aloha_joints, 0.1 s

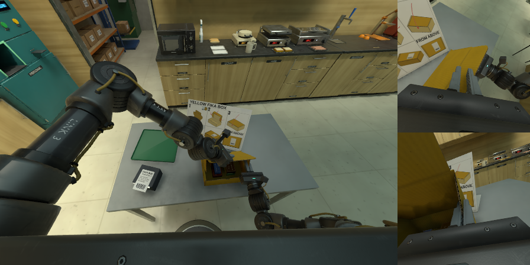R joints 10 36 -84 88 76 -7 -139, 470 -277 136, 100 3 -1, 3 -100 -5, 2. L joints 94 -3 -122 111 -21 -36 -60, 431 -150 285, 30 -64 -71, -91 -42 0, 14. Torso joints 922. Base. Camera 126 -2 813, 64 -1 -77, -2 -100 0
[1.637, -0.045, -2.125, 1.934, -0.359, -0.628, -1.046, 0.13, 0.177, 0.621, -1.459, 1.542, 1.326, -0.126, -2.433, 0.02, 0.922, 0.000, 0.000, 0.000]

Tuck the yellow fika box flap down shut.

[1.600, -0.065, -2.137, 1.953, -0.363, -0.698, -1.032, 0.00, 0.177, 0.620, -1.457, 1.541, 1.326, -0.130, -2.434, 0.00, 0.922, 0.000, 0.000, 0.000]
